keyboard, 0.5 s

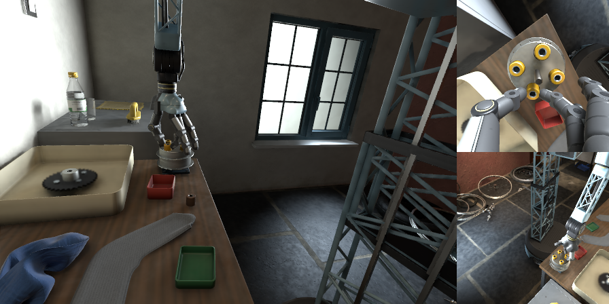R -193 281 798, 0 100 0, 94 0 -35, 22, tips 0 -24 175, 30 95 176, 0 22 178, -30 95 176. Base. Camera 400, 3 35 94, 100 -8 0

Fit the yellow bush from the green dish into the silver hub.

> f3 x14
